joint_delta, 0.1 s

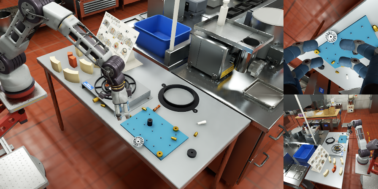R joints 66 36 90 -2 43 -117, 535 -603 192, 6 -18 -98, 62 78 -11, 35, tips 18 -29 131, 18 23 130, -18 23 130, -18 -23 130. Torso joints 432. Base. Camera 25 -1243 1012, 53 55 -65, 74 -68 3

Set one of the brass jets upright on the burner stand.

R481544458489478588493t500505500i500498500m500498500r500502500
